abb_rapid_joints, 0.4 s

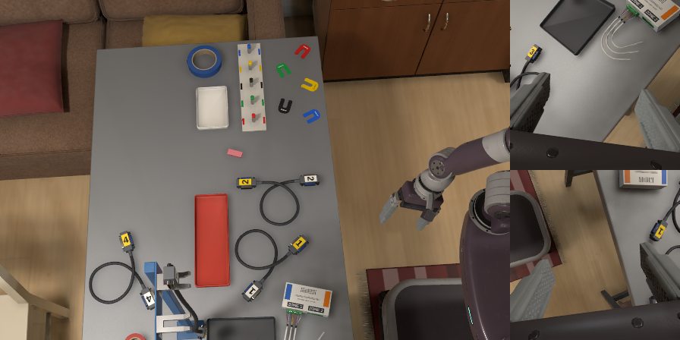R joints 14 -16 16 144 49 29 37, 303 -164 241, 32 29 -90, 95 -9 30, 94. L joints 30 1 23 126 85 36 11, 422 249 243, 60 -32 -73, -76 -51 -40, 94. Torso joints 655. Base. Camera 655 372 1781, 1 -41 -91, -100 2 -2
T_ROB_R: MoveAbsJ [13.6,-15.6,16.4,144.5,48.7,28.7,36.8], vmax, fine, tool0;
T_ROB_R: g_MoveTo 94.0;
T_ROB_L: MoveAbsJ [30.1,1.0,22.7,126.4,84.5,35.6,11.3], vmax, fine, tool0;
T_ROB_L: g_MoveTo 94.0;
Set_torso [654.6];
Set_base [0.0,0.0,0.0];

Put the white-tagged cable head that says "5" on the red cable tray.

T_ROB_R: MoveAbsJ [13.4,-16.1,16.9,144.0,48.2,29.0,37.6], vmax, fine, tool0;
T_ROB_L: MoveAbsJ [30.2,0.7,22.9,126.2,84.0,35.7,11.8], vmax, fine, tool0;
Set_torso [697.0];
